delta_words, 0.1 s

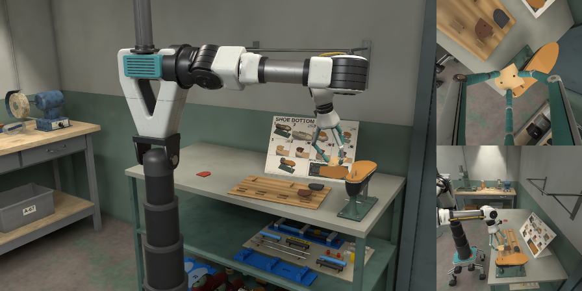R 433 483 1465, 28 95 14, 92 -22 -32, 48, tips 0 -31 199, 25 15 199, -27 16 199. Base. Camera 1501, -1 27 96, 100 3 0

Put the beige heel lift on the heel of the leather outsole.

R right 30 up 3 near 21 tipnear 6 ccw 6 tipleft 8 close 15t500510498i485491496m514492496
